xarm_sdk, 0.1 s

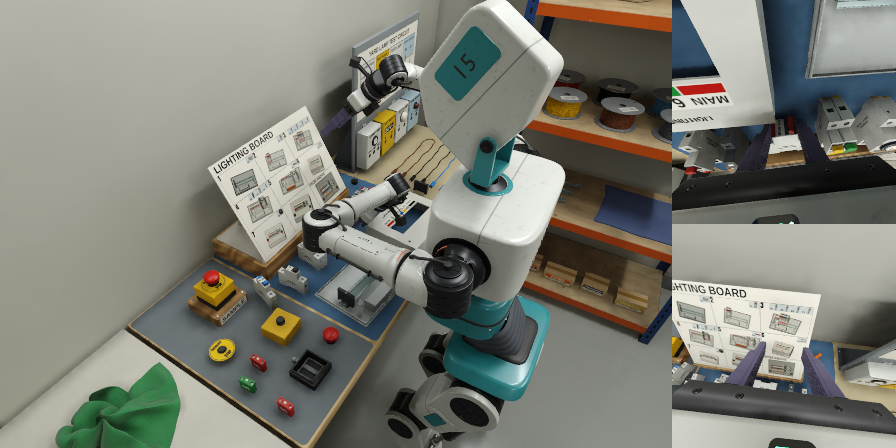R 566 -159 318, 66 10 -74, 4 -99 -10, 66. L 468 -92 28, 58 0 -81, 0 100 0, 44. Base. Camera -84 799 926, 43 -63 -65, -84 -55 -2
right.set_servo_cartesian([566.1, -159.4, 317.8, -172.2, -41.4, -2.9])
right.set_gripper_position(440)
left.set_servo_cartesian([468.4, -92.0, 28.4, -179.9, 35.6, 179.9])
left.set_gripper_position(294)
base.move(0.0, 0.0, 0.0)

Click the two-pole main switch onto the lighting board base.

right.set_servo_cartesian([565.8, -159.4, 318.3, -172.2, -41.5, -2.9])
left.set_servo_cartesian([465.1, -95.5, 63.6, -177.8, 33.8, 183.1])
left.set_gripper_position(229)
